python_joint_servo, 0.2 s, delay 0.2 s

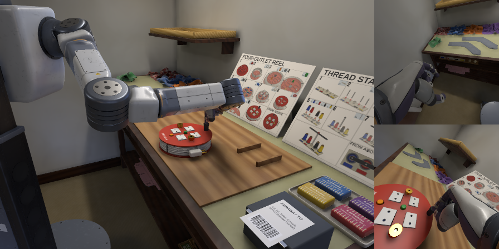R joints 115 146 -105 89 125 -75 -75, 152 -627 891, 31 17 -94, 91 22 34, 0, tips 21 44 80, 17 49 125, 6 44 75, -10 40 66, -23 38 60. L joints 70 96 -50 116 114 -68 16, 421 362 1109, -10 -36 -93, -97 23 2, 27, tips 15 -14 124, 21 -77 125, 6 -34 76, -9 -32 67, -20 -34 61. Torso joints 667. Base. Camera -666 -692 1225, 91 15 -39, 17 -99 0
right.servo_j([2.013, 2.548, -1.840, 1.559, 2.185, -1.310, -1.306])
right.gripper.move(0.000)
right.move_thumb(0.021, 0.044, 0.080)
right.move_index(0.017, 0.049, 0.125)
right.move_middle(0.006, 0.044, 0.075)
right.move_ring(-0.010, 0.040, 0.066)
right.move_little(-0.023, 0.038, 0.060)
left.servo_j([1.229, 1.676, -0.871, 2.024, 1.986, -1.188, 0.282])
left.gripper.move(0.027)
left.move_thumb(0.015, -0.014, 0.124)
left.move_index(0.021, -0.077, 0.125)
left.move_middle(0.006, -0.034, 0.076)
left.move_ring(-0.009, -0.032, 0.067)
left.move_little(-0.020, -0.034, 0.061)
torso.move(0.667)
base.move(0.000, 0.000, 0.000)

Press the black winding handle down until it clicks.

right.servo_j([1.986, 2.544, -1.803, 1.585, 2.188, -1.320, -1.269])
right.move_thumb(0.022, 0.044, 0.081)
right.move_index(0.016, 0.049, 0.125)
right.move_middle(0.006, 0.043, 0.075)
right.move_ring(-0.010, 0.040, 0.067)
right.move_little(-0.022, 0.038, 0.060)
left.servo_j([1.230, 1.676, -0.870, 2.022, 1.987, -1.190, 0.282])
left.move_middle(0.006, -0.034, 0.077)
left.move_little(-0.019, -0.034, 0.062)
